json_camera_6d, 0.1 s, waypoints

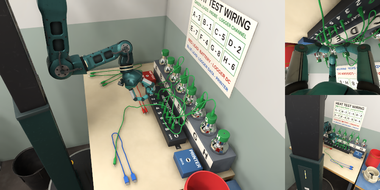R 36 -1 967, 69 61 38, 63 -77 10, 20, tips 0 -18 137, 16 9 136, -16 9 137. Base. Camera 797, 1 -76 -65
{"arm": {"position": [0.036, -0.001, 0.967], "rotation": [-0.351, -0.168, 0.921, 0.629, -0.771, 0.099], "gripper": 0.020, "thumb": [0.000, -0.018, 0.137], "index": [0.016, 0.009, 0.136], "middle": [-0.016, 0.009, 0.137]}, "base": [0.000, 0.000, 0.000]}

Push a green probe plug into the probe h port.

{"arm": {"position": [0.006, 0.039, 0.936], "rotation": [0.065, -0.401, 0.914, 0.785, -0.545, -0.295], "gripper": 0.021, "thumb": [0.000, -0.018, 0.137], "index": [0.016, 0.009, 0.136], "middle": [-0.017, 0.010, 0.137]}, "base": [0.000, 0.000, 0.000]}
